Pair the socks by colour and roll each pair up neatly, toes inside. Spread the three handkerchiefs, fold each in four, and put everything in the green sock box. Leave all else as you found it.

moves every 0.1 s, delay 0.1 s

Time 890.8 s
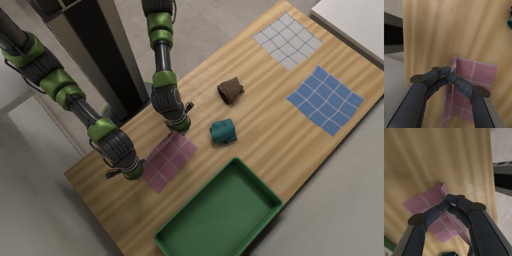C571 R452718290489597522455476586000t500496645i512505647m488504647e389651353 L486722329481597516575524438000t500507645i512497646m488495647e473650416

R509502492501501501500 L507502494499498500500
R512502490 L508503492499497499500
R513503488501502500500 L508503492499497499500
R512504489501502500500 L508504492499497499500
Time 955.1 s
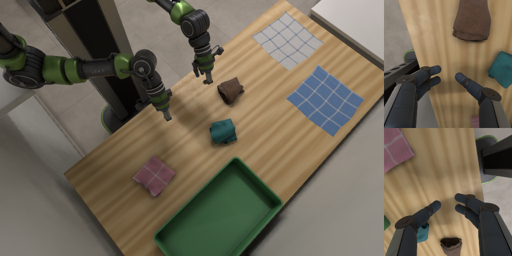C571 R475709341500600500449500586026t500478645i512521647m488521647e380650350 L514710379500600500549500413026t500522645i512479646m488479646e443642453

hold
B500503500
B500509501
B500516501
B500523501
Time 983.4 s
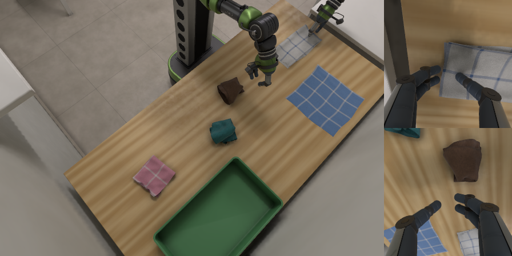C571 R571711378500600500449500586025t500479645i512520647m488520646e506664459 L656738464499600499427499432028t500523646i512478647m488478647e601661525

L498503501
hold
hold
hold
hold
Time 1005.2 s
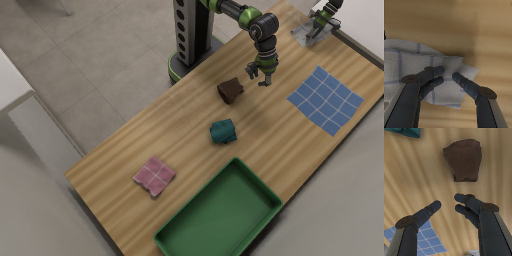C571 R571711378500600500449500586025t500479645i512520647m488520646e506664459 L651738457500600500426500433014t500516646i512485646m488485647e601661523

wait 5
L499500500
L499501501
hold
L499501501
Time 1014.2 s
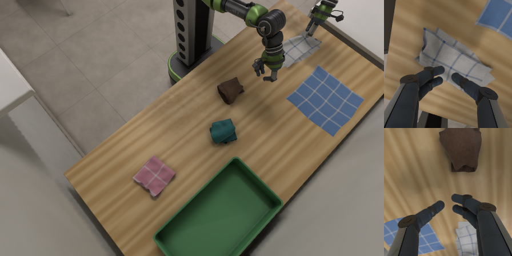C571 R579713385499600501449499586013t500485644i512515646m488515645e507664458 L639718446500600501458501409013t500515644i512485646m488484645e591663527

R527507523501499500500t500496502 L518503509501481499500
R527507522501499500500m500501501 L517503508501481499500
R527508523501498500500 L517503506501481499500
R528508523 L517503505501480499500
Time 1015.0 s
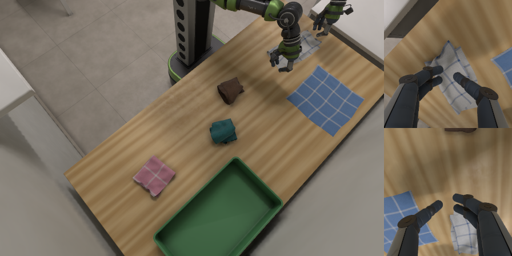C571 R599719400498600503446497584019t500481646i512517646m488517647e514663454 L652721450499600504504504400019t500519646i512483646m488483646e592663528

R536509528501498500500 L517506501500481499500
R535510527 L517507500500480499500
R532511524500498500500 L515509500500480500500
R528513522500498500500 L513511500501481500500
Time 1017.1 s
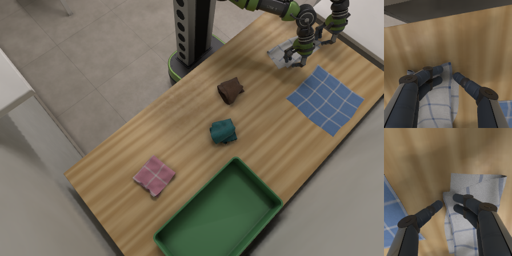C571 R621736417497600504442495582019t500481646i512517646m488517647e531660452 L662736450497600505550506414019t500519646i512483646m488483646e596661524

R499507500 L500506501
hold
L499501500
hold
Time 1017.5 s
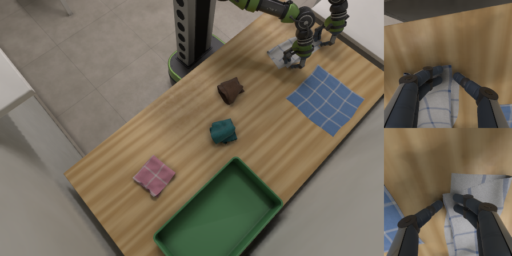C571 R621738417497600505442494581019t500481646i512517646m488517647e532660451 L662738450497600504550505414019t500519646i512483646m488483646e597661523

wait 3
R499501501 L499501501
R499503501 L499503501
R499504501 L499504501
R499504500 L499505500
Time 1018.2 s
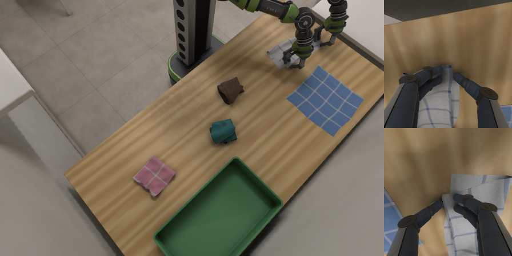C571 R621739417497600505442494582019t500482645i512517646m488517647e532660451 L662739450497600504550505414019t500519646i512483646m488483646e597661523

R499505500 L499505501
L499505501
R498504501
Rt500498501 Lt500502501
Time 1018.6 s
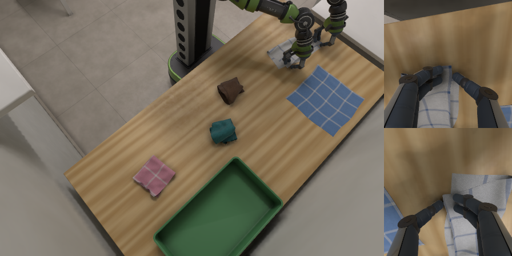C571 R621739417497600505442495582018t500483645i512517646m488517647e532660451 L663739449498600503550504414017t500517645i512483646m488483646e597661523

hold
Lt500503501
Rt500497501
Lt500504501
R498504501500500501500 Lt500504502
R498503501499500500500t500497502 L498504502500500500500t500504502
R498503501498500500500 Lt500505502
L498503502t500505502
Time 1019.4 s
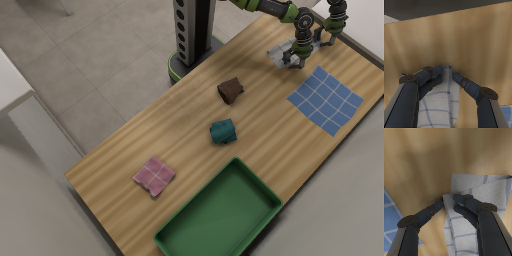C571 R621739417498600504442496582018t500482645i512517646m488517647e532660451 L663739449498600503550503414017t500517645i512483646m488483646e597661523

hold
Lt500505502m500499501
Rt500496501 Lt500505502
hold
Rm500501500 Lm500499500
hold
Rt500502501i500497500m500496500 Lt500499501i500504500m500504500
Rt500504500i500496500 Lt500496501m500505500
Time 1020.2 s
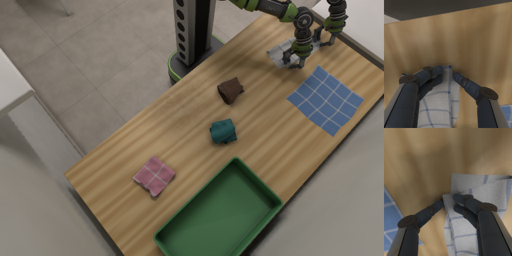C571 R621739417498600502442497582017t500482645i512517646m488517646e532660452 L662739450498600503550503414017t500518645i512483646m488483647e597661524

R498503501501500500500t500504500m500495500 L498504502501500499500t500496500i500505500m500505500
R497503503t500505500i500496500m500495500 L497504504t500495500i500505500m500505500
R496503504502500501500t500505500i500496500m500495500 L496504505501500500500t500494500i500505500m500505500
R495503504t500505500m500495500 L496503506502500501500i500505500m500505500
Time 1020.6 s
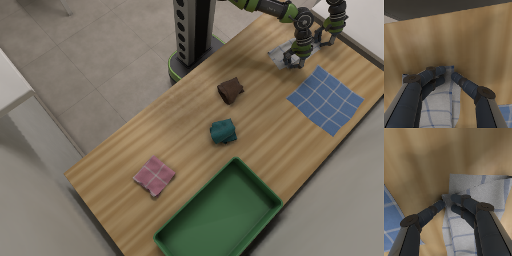C571 R621739417498600503442497582009t500486645i512513646m488512647e531660452 L663739449499600503551503414008t500514646i512488647m488489647e596661524

R496503504502500502500t500505500i500496500m500495500 L497503505502500502500t500495500i500505500m500505500
R497503503502500502500t500505500i500496500m500495500 L497504504503500502500t500495500i500505500m500505500
R497503503502500502500t500504500m500495500 L497504504503500502500t500495500i500505500m500505500
R497503503502500502500t500505500i500496500m500495500 Lt500495500i500505500m500506500
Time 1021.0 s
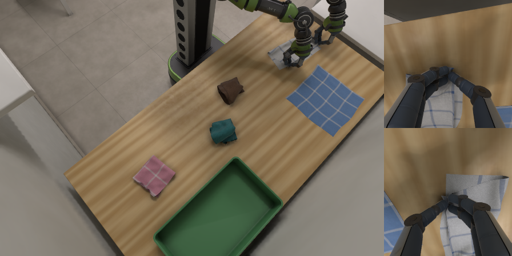C571 R620739418497600505442494582000t500491645i512508646m488506647e531660452 L662739450498600504551505414000t500509646i512494647m488494647e596661524

R496504503t500505500i500496500m500495500 L496504505t500494500i500506500
Rt500505500m500495500 Lt500492497i500505498m500506498
R497504502t500502499i500495500 Lt500482491i500514493m500514493
Ri500495500 L497505503t500473484i500521488m500521488
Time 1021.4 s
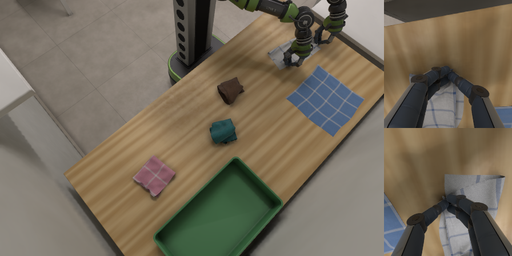C571 R620739418496600506443493582000t500492647i512506647m488504648e532660452 L662739451497600505551506414000t500508647i512495648m488496648e596661524

Rt500503499i500497500 L498504502t500472483i500522488m500522488
Rt500513494i500494496m500490495 Lt500474484
Rt500522488i500487492m500484491 Lt500477486
Rt500528483i500482489m500478487
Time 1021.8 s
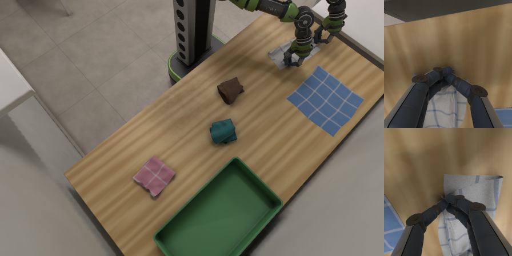C571 R620739419496600506443493582000t500492646i512504646m488502647e532660452 L661739451497600506550506414000t500502644i512499646m488499646e596662524

Rt500527484m500479488
Ri500483491
R497503501
R497501501501500501500 L499500501501500501500
R497498502 L498497502502500501500
R496494502502500502500 L498493502503500502500
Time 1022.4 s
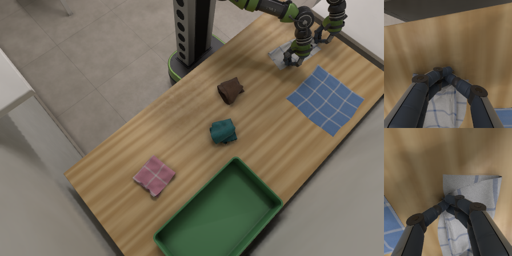C571 R620739419496600507443492581000t500494645i512503645m488502647e532660452 L661739451496600506550507414000t500502644i512500646m488499646e596661524

R496491503502499502500 L497489503503500502500m500518490
R495487503503500502500 L497486503503501502500
R495486504503500502500 L495485504503501502500
R494486505503501502500t500521487 L494486504504501502500
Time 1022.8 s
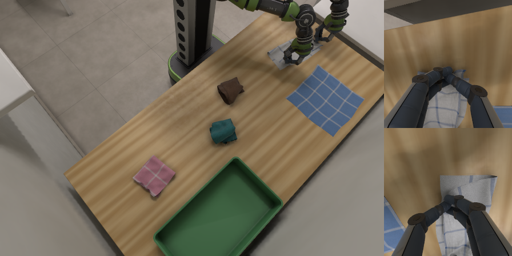C571 R619736420493599509443488581000t500498644i512502645m488499646e531660452 L661736452494599510550511414000t500501644i512500646m488500646e596661524

R494486506503501502500t500521487 L494487504
R493487506503501502500m500482490 L494488504503501501500
R492489506503501502500 L494489505503501501500t500504502i500496501m500496501
R492492505 L494491505503501502500
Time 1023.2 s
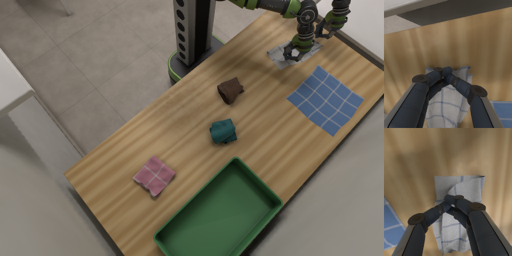C571 R617731422491599513444484581000t500498644i512502645m488499646e529661452 L659732454493599513549515414000t500501644i512500646m488499646e596662524

R493494505502500501500 L494493504
R496496503501500501500 Lt500497498i500503498m500503498
hold
Lt500498499i500502499m500502499
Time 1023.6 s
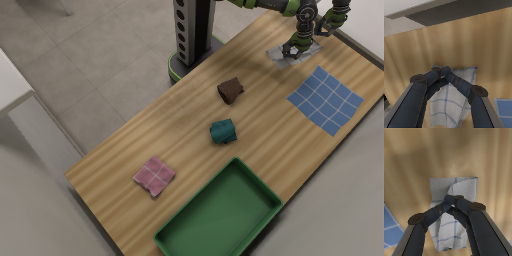C571 R615729423490598515444482581000t500498644i512502645m488499646e528661452 L657729455491598516548518414000t500503644i512497646m488497646e595662524

Lt500499500i500501500m500501500
Lt500499500i500501500
Lt500501500i500500499
Li500499500m500500499
Li500499500
Lt500499500i500501500m500501500
Lm500502500
R497500500 L500498501500502500500t500502500i500498500m500498500
R495500500501501501500 L501497502500505499500t500513501i500488501m500488501
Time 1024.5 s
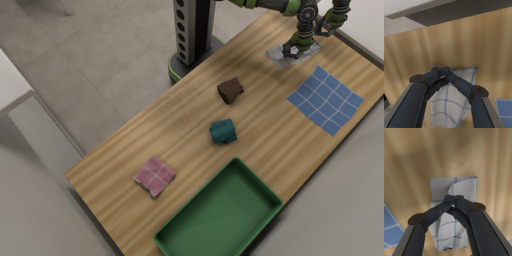C571 R615729423490598515444482581000t500498644i512502645m488499646e528661452 L657729455491598516548518414000t500504645i512496646m488496647e595662524

R493500499503502501500 L502496504499509499500t500518500i500482500m500482500
R491500499504503502500 L503496505498512499500t500521500i500480500m500480500
R490501498505503503500 L503495506498515499500t500514500i500486500
R490501497505504503500 L503495505498517499500
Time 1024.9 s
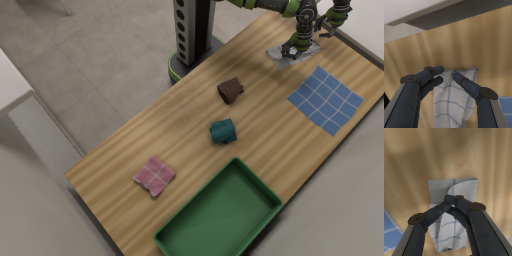C571 R613730423488598518447478582000t500498644i512502645m488499646e527661452 L658728456494599515539517409028t500523645i512479646m488479647e595662526

R492502496505503503500 L503495505497518499500t500502500i500497500
R494502495505503503500 L503496505497518500500m500499500
R496503495504502503500 L502496505497518500500
R497503495504502503500 L503496504497518500500
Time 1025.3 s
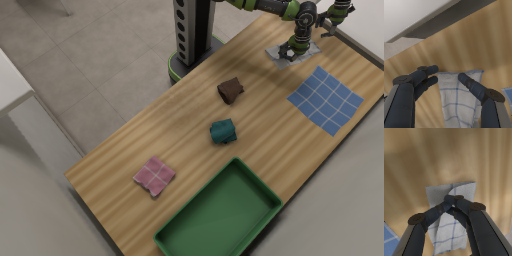C571 R610730421486596525450471582000t500498644i512502645m488499646e529661450 L660727458498599513519513403037t500528645i512474647m488474647e595662527

R497504495504502503500 L502496503497519500500
R498503495505501503500 L502497503497519500500
R498504495505501503500 L502497503497519500500
R498504495504501502500 L501498503497518500500
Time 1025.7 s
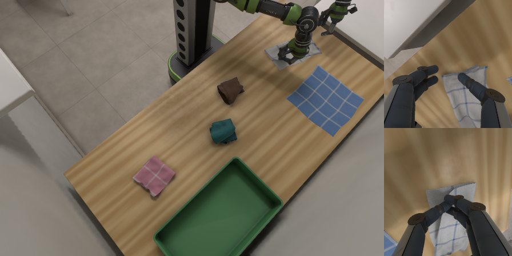C571 R610732420483594530453465581000t500498644i512502645m488499646e532660448 L661726459500600510497510401037t500527645i512474647m488474647e596662527

R499504495504501502500 L501498503497518500500
R500504495504501502500 L500499502498518500500
R501504495504501502500 L500499502498519501500
R501505495504501502500 L500499501498519501500
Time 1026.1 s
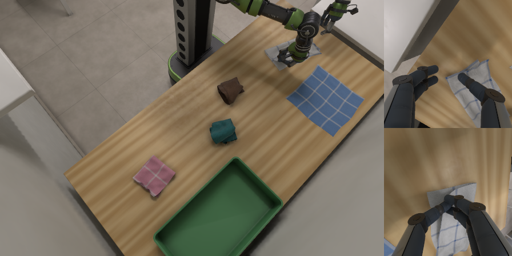C571 R609733418481592535455460580000t500498644i512502645m488499646e535658446 L661726459502600507475507403037t500527645i512474647m488474647e597662526

R502505495504500502500 L500499501498518501500
R503505495504500502500 L500499501498517501500
R503504495503500502500 L499500501499515501500
R502503496 L500499501499512500500
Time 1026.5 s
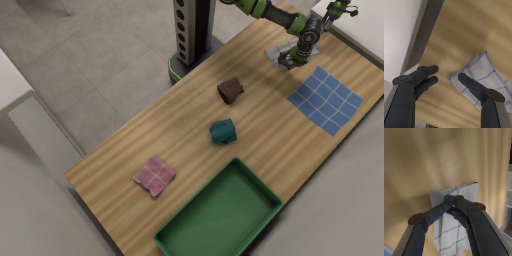C571 R610735417479590539456455578000t500498644i512502645m488499646e538657444 L662726459502600504457505410037t500527645i512474647m488474647e599661525

R501502498501500501500
L499499501500503500500
hold
hold
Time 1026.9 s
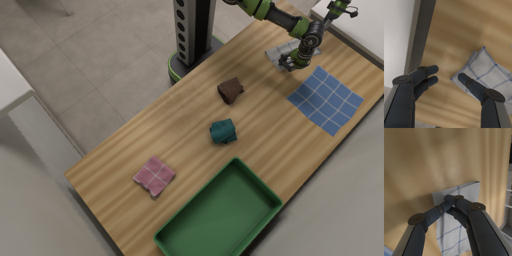C571 R611736415477588541457453577000t500498644i512502645m488499646e541656442 L662726460502600503448504415037t500527645i512474647m488474647e601661525

hold
R501500497495500497500t500520488i500486492m500484490
R502500494490499494500t500509494i500495496m500494495
R502500494486499492500t500492500i500510501m500511500
R501499496484500491500t500483502i500518502m500519501
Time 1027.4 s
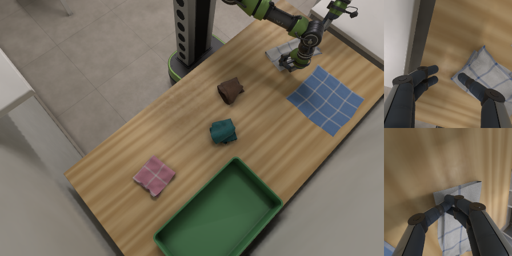C571 R612736414480591537456458579000t500498644i512502645m488500646e539656443 L662726460502600503448504415037t500527645i512474647m488474647e601661525

R500500498484500490500t500483502m500518501
R501500498484500490500
R501500497484500491500
R501500497484500491500
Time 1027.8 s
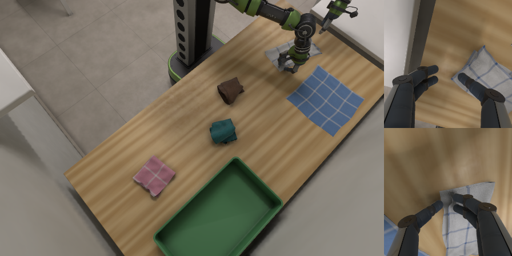C571 R612737413490598519452478585020t500481645i512518647m488518646e531660449 L662726460502600503448504415037t500527645i512474647m488474647e601661525

R501501497484500491500
R500501498485500491500
R502499496488500492500
R503498494491500495500
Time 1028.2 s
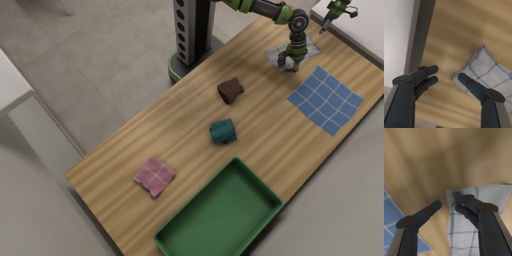C571 R613737411501600498451502587024t500479645i512520647m488520647e523662453 L662726460502600503448504415037t500527645i512474647m488474647e601661525

R504498491495500497500
R504500490
R504500490
R504500490
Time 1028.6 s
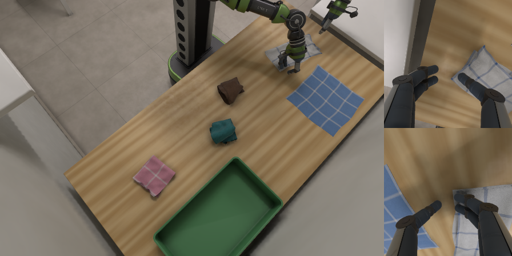C571 R615737408504600492451509587024t500479645i512520647m488520647e524662453 L662726460502600503448504415037t500527645i512474647m488474647e601661525

R504499490
R504498490
R503496491
R503493491
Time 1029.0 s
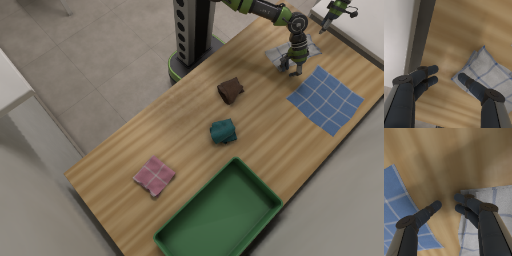C571 R617737405505600492451509587024t500479645i512520647m488520647e526661452 L662726460502600503448504415037t500527645i512474647m488474647e601661525

R503488492
R503482494
R502478496
R501476497
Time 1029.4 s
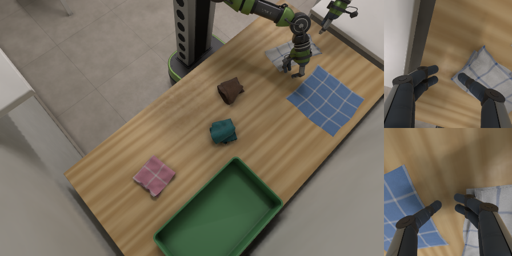C571 R618733402505600493451509587024t500479645i512520647m488520647e527661451 L662726460502600503448504415037t500527645i512474647m488474647e601661525

R499483498
R499490500
R499497500
hold
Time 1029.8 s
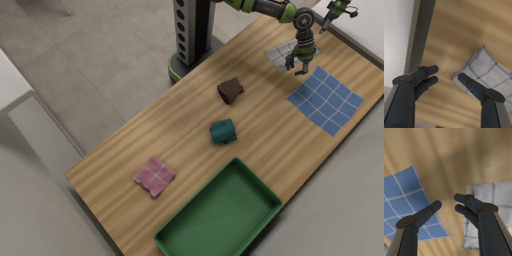C571 R618727401505600492451509587024t500479645i512520647m488520647e527661451 L662726460502600503448504415037t500527645i512474647m488474647e601661525

hold
hold
R493495498501500500500
R486491495502500501500
R476485491503500502500
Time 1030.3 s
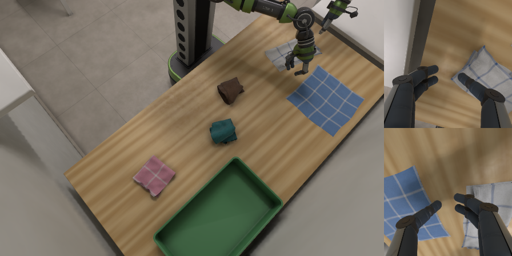C571 R617727401504600493451508587024t500479645i512520647m488520647e527661451 L662726460502600503448504415037t500527645i512474647m488474647e601661525

R468482489503500502500
R462480486504500502500
R459480483504500503500
R457482481504501502500
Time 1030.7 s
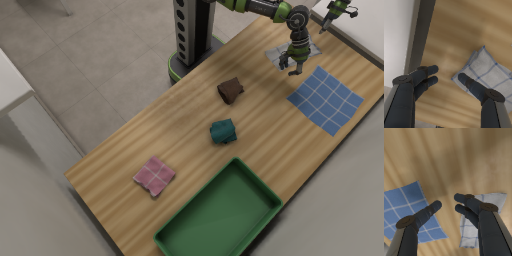C571 R607721397502600497451504587024t500479645i512520647m488520647e520663452 L662726460502600503448504415037t500527645i512474647m488474647e601661525

R456484480
R455487480501502501500
R456488479
R457490480500502501500
